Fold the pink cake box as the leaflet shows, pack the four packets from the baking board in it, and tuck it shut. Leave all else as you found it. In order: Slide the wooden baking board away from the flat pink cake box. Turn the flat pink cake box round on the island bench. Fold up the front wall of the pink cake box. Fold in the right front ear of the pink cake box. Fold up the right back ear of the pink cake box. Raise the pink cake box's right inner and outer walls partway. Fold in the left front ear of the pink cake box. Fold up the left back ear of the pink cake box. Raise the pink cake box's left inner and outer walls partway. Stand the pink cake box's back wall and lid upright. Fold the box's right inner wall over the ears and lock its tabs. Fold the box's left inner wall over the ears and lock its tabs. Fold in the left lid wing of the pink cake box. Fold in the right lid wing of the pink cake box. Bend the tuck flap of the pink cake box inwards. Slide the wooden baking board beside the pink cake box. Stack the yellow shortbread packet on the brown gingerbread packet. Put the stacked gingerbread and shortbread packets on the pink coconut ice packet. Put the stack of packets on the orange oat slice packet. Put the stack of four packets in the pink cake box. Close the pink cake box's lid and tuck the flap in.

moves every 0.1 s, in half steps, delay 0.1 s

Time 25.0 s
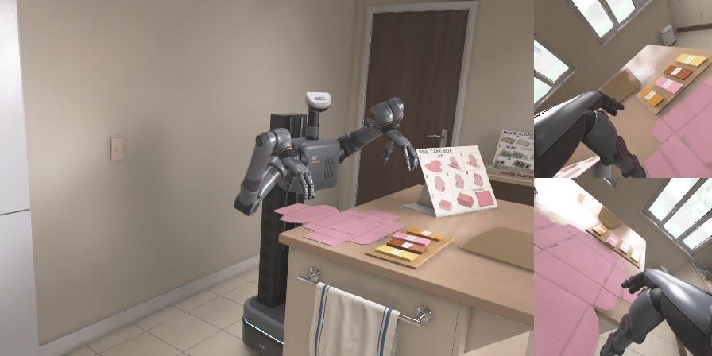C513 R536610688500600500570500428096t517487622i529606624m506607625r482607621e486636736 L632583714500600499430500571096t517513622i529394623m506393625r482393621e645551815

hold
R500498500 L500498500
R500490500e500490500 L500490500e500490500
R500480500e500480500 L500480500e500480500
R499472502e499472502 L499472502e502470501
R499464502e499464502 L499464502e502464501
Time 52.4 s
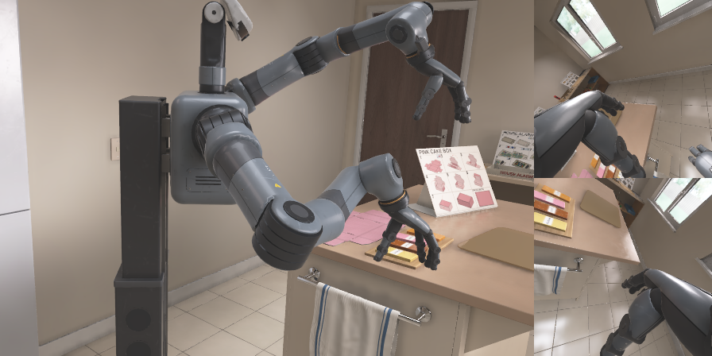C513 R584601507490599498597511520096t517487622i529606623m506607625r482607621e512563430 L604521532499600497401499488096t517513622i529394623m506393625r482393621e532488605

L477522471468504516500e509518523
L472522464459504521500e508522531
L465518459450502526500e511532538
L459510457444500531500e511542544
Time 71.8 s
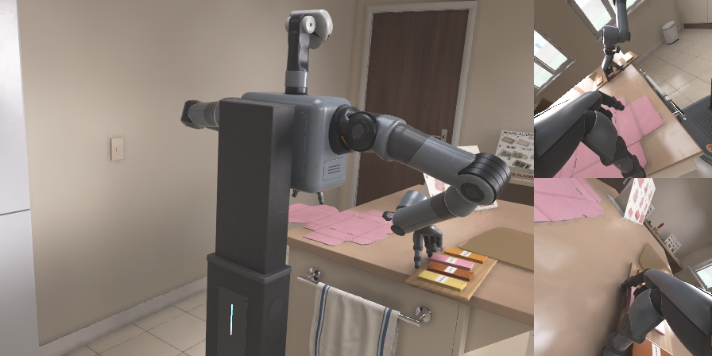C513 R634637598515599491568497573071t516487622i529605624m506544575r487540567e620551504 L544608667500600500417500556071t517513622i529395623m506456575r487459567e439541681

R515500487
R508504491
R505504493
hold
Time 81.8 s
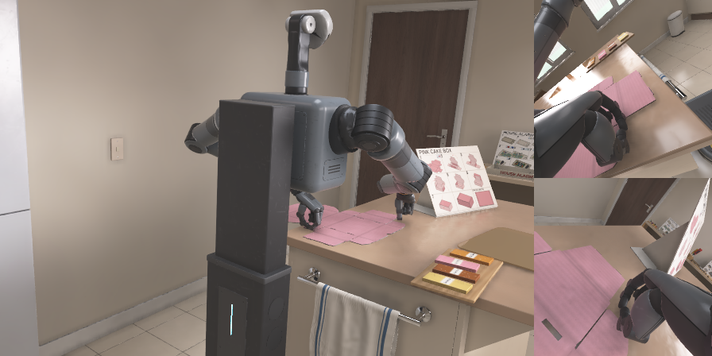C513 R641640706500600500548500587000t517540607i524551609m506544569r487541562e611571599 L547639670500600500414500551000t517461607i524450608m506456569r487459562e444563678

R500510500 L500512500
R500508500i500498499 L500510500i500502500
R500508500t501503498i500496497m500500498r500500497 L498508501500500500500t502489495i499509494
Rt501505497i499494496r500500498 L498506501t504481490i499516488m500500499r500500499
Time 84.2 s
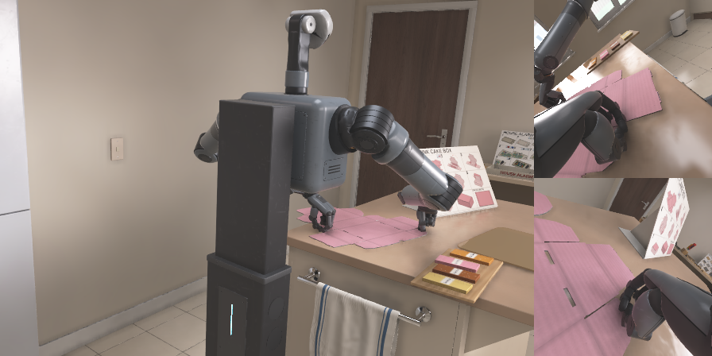C513 R656641676501600500548499587000t514547603i524546606m506544567r487541560e626576566 L557640669500600499414501551000t514457606i524452607m506456568r487458560e452569679

R503508424t504499502i500501501 L500502545t504495498i500504497m500500501
R495506425t504496504i500503502r500500501 L501502547t507480487i498519484
R490506424t503494504i501506503m500500502r500500502 L504502547t507482488i499518485m500500499
R483506425t503493504r500500502 L507500547t506487492i499514489m500500497r500500498
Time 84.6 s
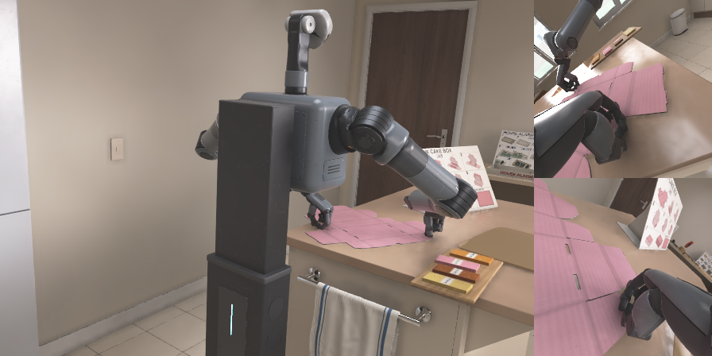C513 R656641662500600501548499588000t514548604i524546606m506544571r487541563e628576553 L557640677500600499414500551000t514456606i524453607m506456568r487458560e453568681

R477506427t502493503i500505503m500500502r500500502 L510500545t504506504i501491505m500500498
R472506431t502494502i500504502 L512502545m500500503r500501502
R469506434t502494503i500505503 L514502546m500500506r500501505
R465506438t502494503 L517504547m500500506r500501506
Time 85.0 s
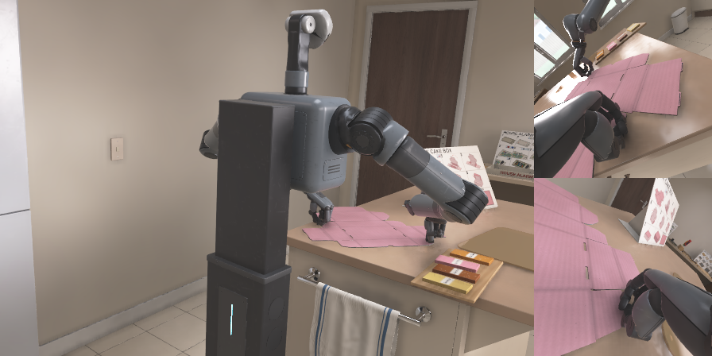C513 R650641645500600501548499588000t513546604i524547607m506544573r487541566e627574534 L559640688500600499414500551000t514453604i524455606m506456568r487459560e457568683

R462504441 L521504545m500500504
R456504443t501493502i500505502r500500499 L522502544m500500503r500500503
R453504446i501506502 L525502541
R450504451t501494502m500500499 L527502540
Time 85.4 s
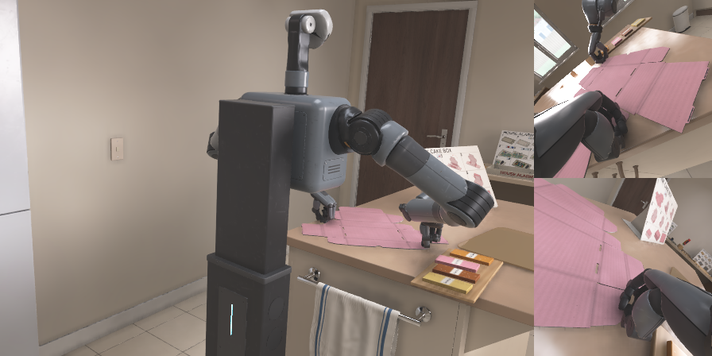C513 R641641633500600501548499588000t513544604i524549607m506544573r487541565e623572522 L563640698500600499414501551000t514453604i524455606m506456574r487459566e465569685

R444504456t501499501i500502501m500500498r500500498 L528504539
R440504462t502509495i499492495m500500497r500500498 L531504539m500500501
R440504465t505518490i499484489m500500497r500500497 L533504538
R443504470t505520487i499483486m500500497r500500497 L532504533
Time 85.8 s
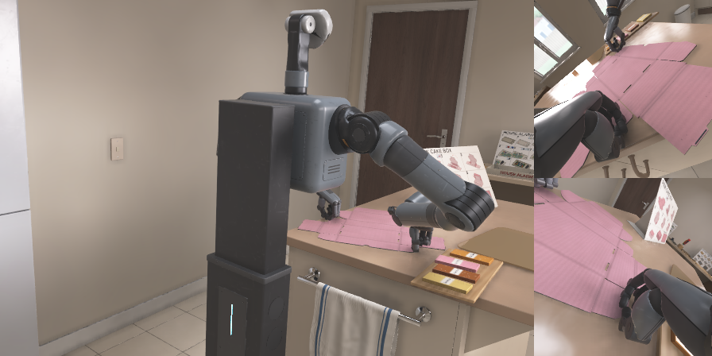C513 R630641624500600501548499588000t514542605i524551607m506544572r487541564e619571515 L569640705500600499414501551000t514453604i524455606m506456574r487459566e471570687

R446502475t504513493i499489492m500500497r500500497 L531504529
R453502483t504504498i500496498m500500497r500500497 L527504525
R463502487t501488507i501511508m500500497 L524502519503500500500
R471502491i501511507m500500501r500501501 L517502514
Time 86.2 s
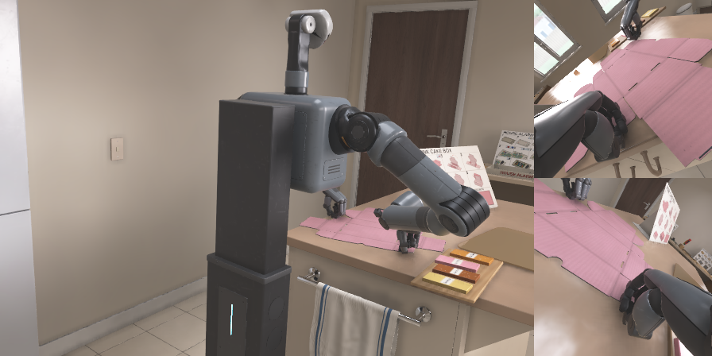C513 R618642618500600500548500588000t513550601i524544604m506544567r487541559e613573509 L576640712500600499414501551000t514453604i524454606m506456574r487459566e482571688

R479502494t501490505m500500504r500500504 L512502508
R489502496t501494502i501505502m500500505r500500504
R496504498t500499499i500501500m500500502r500500502
Rt502510494i499491494 L501504502
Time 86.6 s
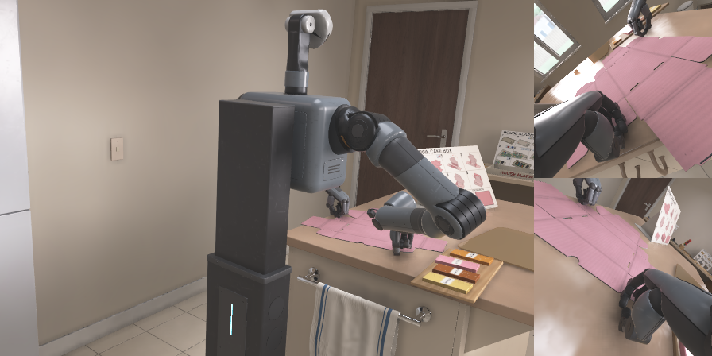C513 R614642617500600500548499588000t514540606i524553608m506544571r487541563e612573508 L578640714500600500414500551000t514453604i524454606m506456574r487459566e484571688

Rt504518489i499484488m500500497r500500498
Rt506520488i499482486r500500497
R503488503t506517491i499485489m500500497 L500498500
R507466505t504501502i500499501m500500497r500500497 L502486499
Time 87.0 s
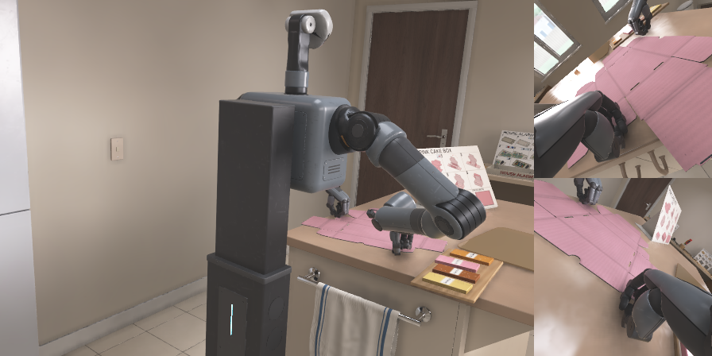C513 R614642617500600500548500588000t513549601i524545603m506544569r487541561e612574508 L578640714500600500414500551000t514453604i524454606m506456574r487459566e484571688

R516454512t503490507i501509508m500500501r500500501 L503478495500502500500
R525454523m500500504r500500504 L508474491
R536460535m500500506r500500505 L512478487500502500500
R545468546500502500500t502493504i500506503m500500505r500500504 L515482484500504500500
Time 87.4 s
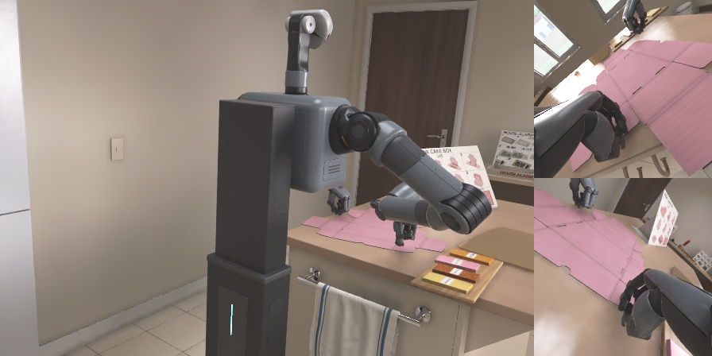C513 R618633621500600500548500588000t514548604i524546607m506544570r487541562e617570511 L579635712500600500415500552000t514453605i524454606m506456574r487459566e483569689

R554476556r500499503 L518488481
R559482562t502492503i501507502m500500502 L521490479500504500500
R564488564t501492503 L520492477500504500500
R566494567500502500500i501507503r500500501e528506563 L522494476500504500500t503506503i500494503
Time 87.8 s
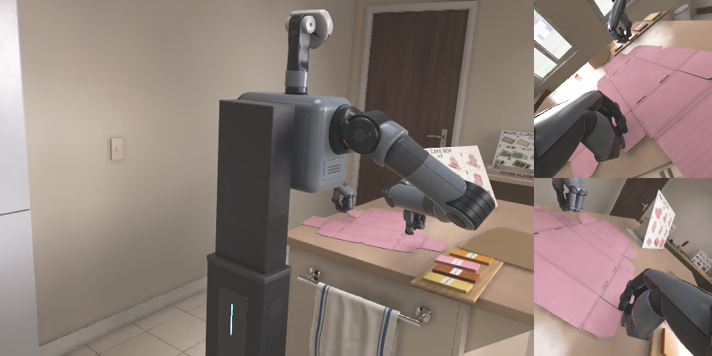C513 R629628632500600500549500587000t514547604i524547607m506544573r487540566e622571520 L583633709500600500416500554000t514453605i524454606m506456574r487459566e485569689

R567498569 L523498475500506500500
R567502569502502499500t501492503 L523500475t502506503
R565506566502502499500t500492503i500507503 L522502476498504501500t502507502i501493503
R562510563t500498500i500501499m500500498r500500498 L522506476500506500500
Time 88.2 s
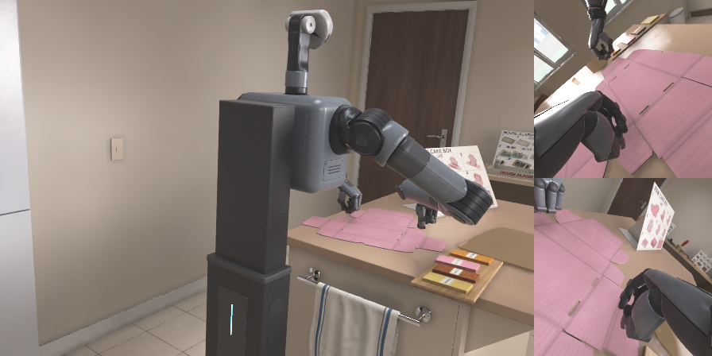C513 R643628646500600500550501587000t514542605i524552609m506544574r487540567e627573535 L588632703500600500418500557000t513453605i524454606m506456575r487459566e488570688

R560516559502502499500t502510495i499491493m500500497r500500497 L519514479t502508502i501493503
R554524553t505519489i499483487m500500497r500500497 L514520483499502498500t501508502i500492503
R543532540t506520487i499482486m500500497r500500497 L509522489
R528540526t504512493i499489492m500500497r500500497 L505522493500502500500
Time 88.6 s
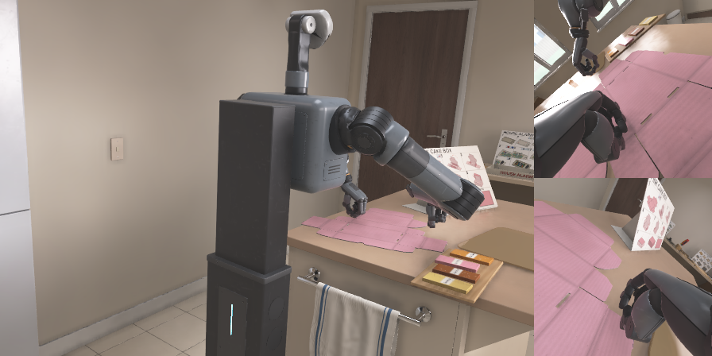C513 R656631659499600500551501586000t514545604i524549606m506544572r487540564e629575550 L592635699500600500420500559000t513454604i524453606m506456574r487459566e492572687

R515534514t501494504i500506504m500500497r500500497 L500516497t501500500i500501500m500500498r500500498
R505516503t501488506i501511507m500500497r500501497 Lt503489495i499510494m500500497r500500497
Rt501489505i501510506m500500501r500501501 Lt505481489i499518487m500500497r500500497
R499500498t501493503i501506503 Lt505479487i498518485m500500497r500500497
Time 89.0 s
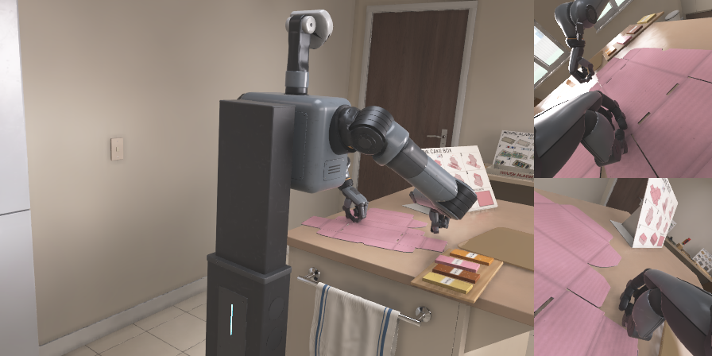C513 R661637663500600500551500586000t513545604i524549607m506544567r487541560e627576555 L593638698500600500420500560000t515457605i524450607m506456572r487459564e493573686

Rt501499500i500501500 Lt504487492i499512491m500500497r500500497
Rt502511494i499490493 L500502500t502503502i500498502m500500497r500500497
Rt505519489i499482487m500500498r500500499 L500506500t501511506i501489507m500500497r500500497
Rt505519488i499482486m500500497r500500497 L500508500t501511506i501490506m500501500r500500501
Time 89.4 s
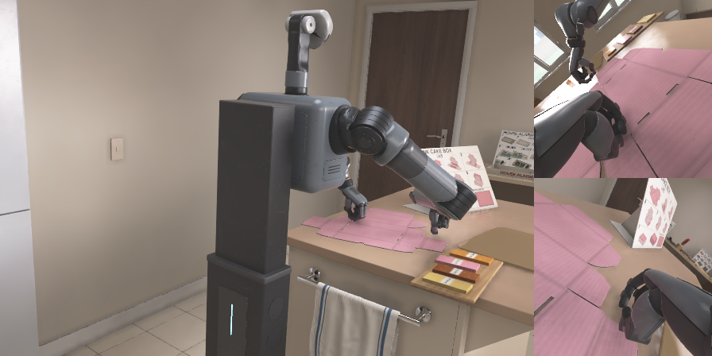C513 R660637663500600500551500586000t514542604i524551607m506544570r487541562e627577555 L593638698500600500420500560000t513450601i524456603m506456569r487459561e493573686

Rt504512493i499489492m500500497 L500508500t501508504m500500503r500500503
Rt501489507i501510507m500500497r500501497 L500508500t501504501i500497501
Rt501488507m500500499r500501500 L500512500t501500500m500500501r500500501
Rt500489506i501510506m500500504r500500503 Lt503491496i500507496
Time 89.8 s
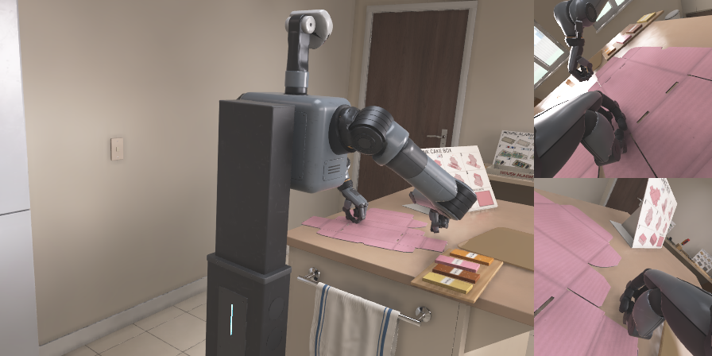C513 R660637663500600500551500586000t513550601i524544604m506544566r487541559e627577555 L593640698500600500420500560000t514459606i524449607m506456571r487459563e494573686

Rt500492503m500500506r500499505 Lt505483490i499514490m500500497r500499498
Rt500498500i500501499m500500504 L498508501t506480488i499517487m500500497r500500497
Rt502510494i499490493r500500501 Li499516489m500500497r500500497
Rt505518489i499483487m500500498r500500498 Lt505495500i500504499m500500497r500500497
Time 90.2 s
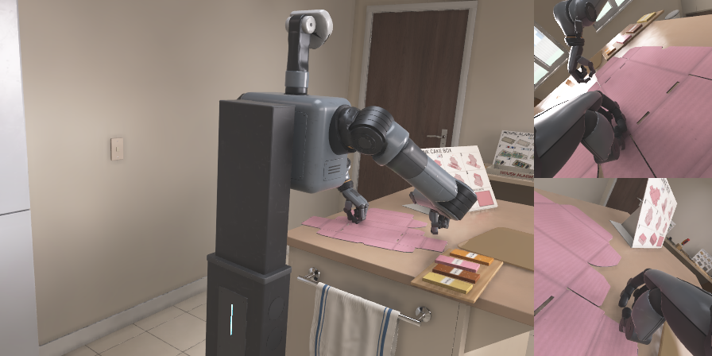C513 R660638663500600500551500586000t513540606i524553608m506544571r487541563e627577555 L593640698500600500420500560000t514449600i524457602m506456568r487459560e494574685

Rt506520488i499482486m500500497r500500497 Lt503510507i501490508m500500501r500500501
Rt504512493i499489492m500500497r500500497 Lm500500504r500500504
Rt501489506i501510507m500500497r500500497 L499506498m500500506r500501506
Rm500500498r500501499 Li500494504m500500505
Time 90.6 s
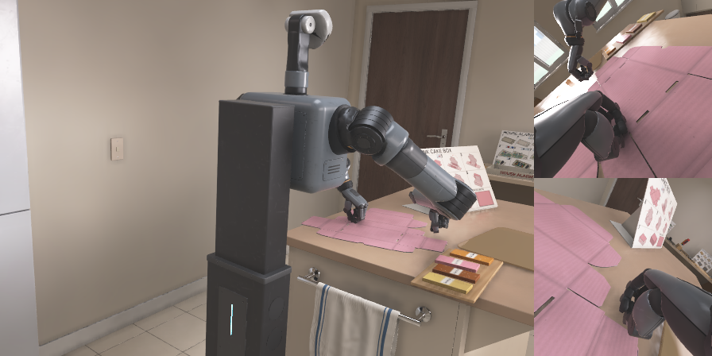C513 R660637663500600500551500586000t513551600i524542601m506544568r487541560e627577555 L593640698500600500420500560000t513452603i524455605m506456568r487459561e494573685

R502502499t501489506m500499502r500500503 L499508498t504506504r500500503
R503510495500502500500t500493503i500506503m500499505r500499504 L499510498m500500502r500500502
R506516492t501500500i500499499m500500504r500499503 Lm500500502
R503518495t502511494i499490493m500500501
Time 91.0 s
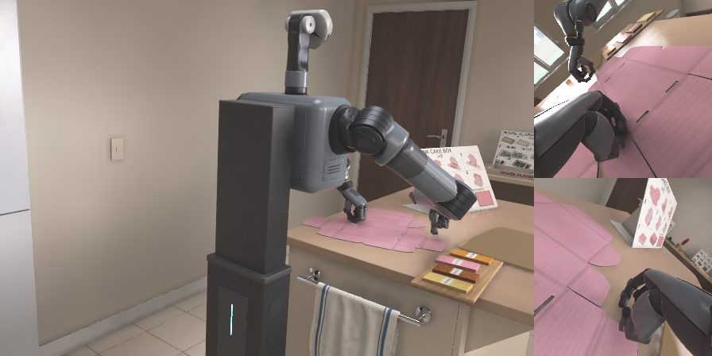C513 R660638663500600500552500586000t514540606i524553609m506543569r487541562e627577555 L593640698501600500420500560000t514452603i524456605m506457573r487460566e494573685

R502516499t505519489i499483487m500500498r500501498
R501514502t505519488i499483486m500500497r500500497
R501510502t504511493i499489492m500500497r500500497
R501508502t501489507i501510507m500500497r500501497
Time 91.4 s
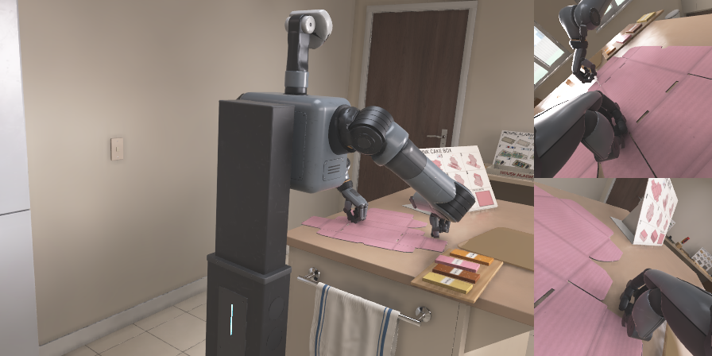C513 R661641662500600500552500585000t514550600i524544603m506544569r487541561e626578555 L593640698501600500420500560000t514452603i524456605m506457574r487460566e494573685

Rt500488507m500500499r500501500
Ri501510506m500500503r500500503
R502504499m500500505r500499505
Rt501495502m500500505r500499505
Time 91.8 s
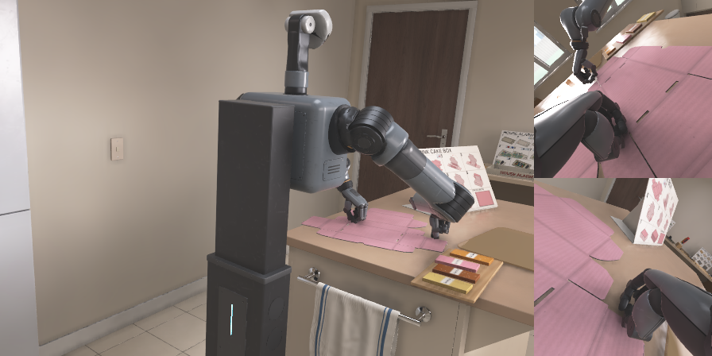C513 R661642662500600500552500586000t512543605i524549607m506544569r487541561e626578555 L593640698501600500420500560000t514452604i524456605m506457574r487460566e494573685

Rt502500500i500501501m500500502r500500501
Rt503510495i499492495m500500499
R498506494t506518489i499484488m500500497r500500497
R494504490t506520487i499483486m500500497r500500497
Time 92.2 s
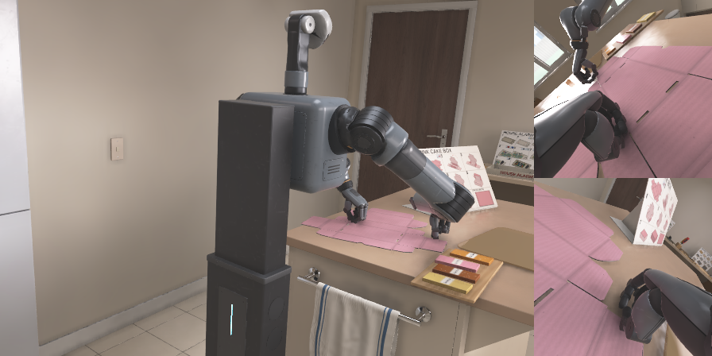C513 R661642662500600500552500586000t514544604i524549606m506544571r487541563e626578554 L593640698501600500420500560000t514452604i524456605m506457574r487460566e494573685

R494504487t507517489i499485488m500500497
R493502482t503491506i501508506r500501498
R489502478t503490507i501510508m500500502r500500502
R485504473m500500504r500499504
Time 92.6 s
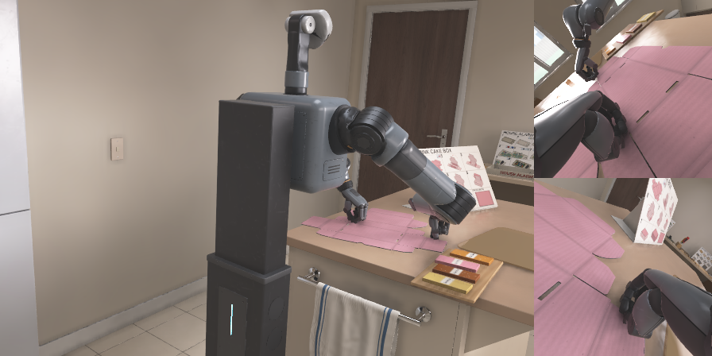C513 R659642658501600500552499585000t514549602i524544604m506544568r487541560e626579550 L593640698501600500420500560000t514452604i524456605m506457574r487460566e494573685

R480508467m500500505r500499505
R477508464m500500504
R476508463t504494504r500500502 L498512501
R475508466i500505504m500500502
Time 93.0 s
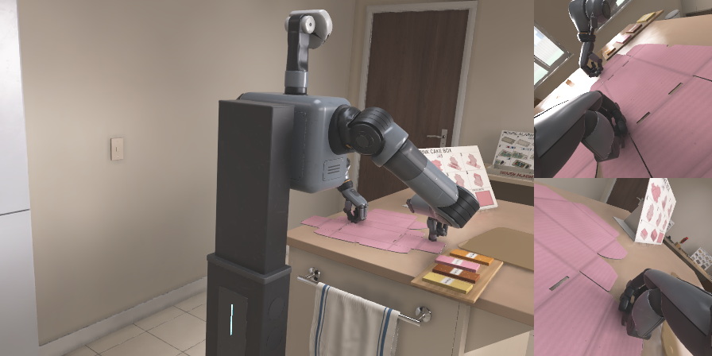C513 R655641652501600501552499585000t514549603i524545605m506544573r487540565e625579542 L593640698501600500420500560000t514452603i524456605m506457574r487460566e494574685

R478506472r500500501
R483506478
R487508485r500500501
R491508489498500501500
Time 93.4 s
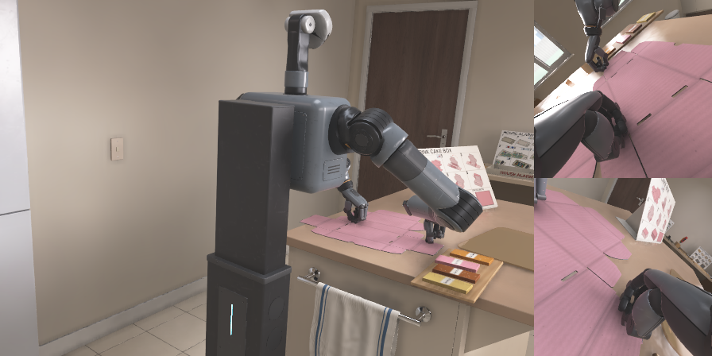C513 R650641646501600501552499585000t514549604i524545606m506543574r487540566e624579536 L593640698501600500420501560000t514452603i524456605m506457574r487460566e494574685

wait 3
Rt503493504i500506503
hold
Rt502492503
R501500502500500500500i500507504
R501498502t502485506i501514506
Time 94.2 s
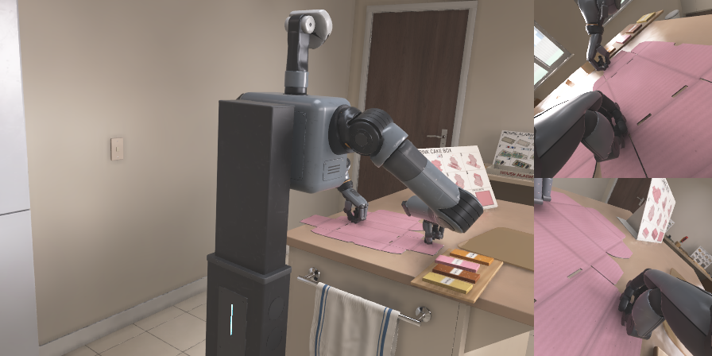C513 R649641645500600501552499585000t514548604i524545606m506543574r487540567e623579536 L593640698501600500420501560000t514452603i524456605m506457574r487460566e494574685

R501496502t499474507i502523506
R500492500t501468507i503533506
R500492500t501474502i502527501m500500501
R501496502498502501500t504480500
